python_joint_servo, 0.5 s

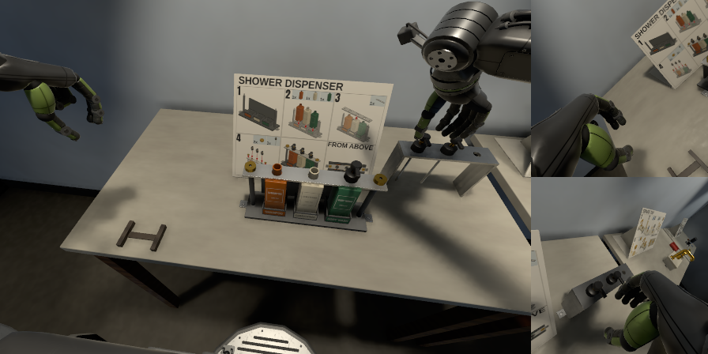R joints 119 41 -116 95 77 -97 112, 535 -296 254, -1 0 -100, 44 -90 0, 47, tips 15 16 124, 21 78 126, 4 77 126, -13 78 121, -28 80 110. L joints 136 89 -108 118 92 -80 20, 398 380 309, 0 -1 -100, -99 17 0, 33, tips 15 -23 125, 23 -71 125, 7 -71 125, -10 -40 66, -21 -39 59. Torso joints 427. Base. Head 7 50. Camera 98 10 571, 64 8 -77, 12 -99 0
right.servo_j([2.074, 0.710, -2.018, 1.652, 1.342, -1.694, 1.947])
right.gripper.move(0.047)
right.move_thumb(0.015, 0.016, 0.124)
right.move_index(0.021, 0.078, 0.126)
right.move_middle(0.004, 0.077, 0.126)
right.move_ring(-0.013, 0.078, 0.121)
right.move_little(-0.028, 0.080, 0.110)
left.servo_j([2.377, 1.555, -1.881, 2.059, 1.600, -1.389, 0.357])
left.gripper.move(0.033)
left.move_thumb(0.015, -0.023, 0.125)
left.move_index(0.023, -0.071, 0.125)
left.move_middle(0.007, -0.071, 0.125)
left.move_ring(-0.010, -0.040, 0.066)
left.move_little(-0.021, -0.039, 0.059)
torso.move(0.427)
base.move(0.000, 0.000, 0.000)
head.move(0.122, 0.873)

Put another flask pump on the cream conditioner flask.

right.servo_j([1.990, 0.792, -2.072, 1.373, 1.243, -1.466, 1.630])
right.move_thumb(0.014, 0.015, 0.124)
left.servo_j([2.380, 1.554, -1.879, 2.057, 1.602, -1.392, 0.356])
torso.move(0.426)
